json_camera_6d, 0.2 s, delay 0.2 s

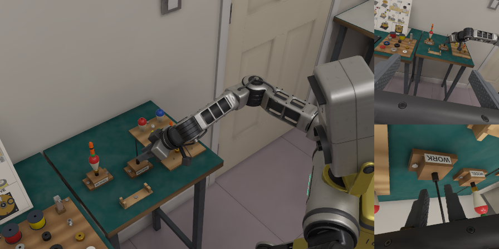R -139 95 1281, -69 39 61, -30 61 -73, 26. L 156 280 707, -61 -34 72, 78 -41 47, 110. Base. Camera 998, 1 -75 -66
{"right": {"position": [-0.139, 0.095, 1.281], "rotation": [0.659, 0.690, 0.300, -0.305, 0.609, -0.732], "gripper": 0.026}, "left": {"position": [0.156, 0.280, 0.707], "rotation": [-0.131, -0.847, -0.516, 0.784, -0.407, 0.469], "gripper": 0.110}, "base": [0.000, 0.000, 0.000]}

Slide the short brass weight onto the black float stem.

{"right": {"position": [-0.103, 0.077, 1.279], "rotation": [0.397, 0.905, -0.154, -0.611, 0.135, -0.780], "gripper": 0.026}, "left": {"position": [0.156, 0.280, 0.707], "rotation": [-0.132, -0.847, -0.516, 0.784, -0.407, 0.469], "gripper": 0.110}, "base": [0.000, 0.000, 0.000]}
